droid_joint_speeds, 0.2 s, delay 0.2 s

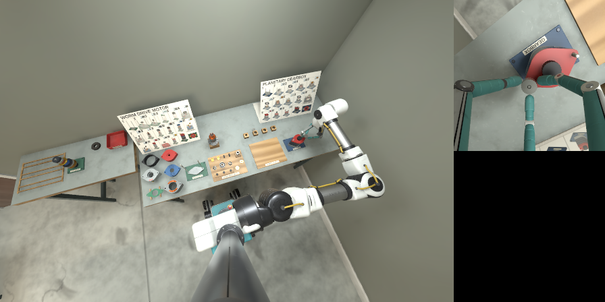R joints 109 104 -101 105 87 -94 -21, 342 -676 107, 0 0 -100, 92 38 0, 28, tips 0 -21 199, 18 10 199, -18 11 200. Torso joints 313. Base. Camera 83 -31 1012, 34 -11 -93, -33 -94 -1

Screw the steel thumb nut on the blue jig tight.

[0.01, 0.02, 0.00, 0.01, 0.00, 0.02, -2.05, 0.84, 0.000, 0.000, 0.000, 0.000, 0.000, 0.000, 0.000, 0.000, 0.000, 0.000, 0.000, 0.000, 0.00]
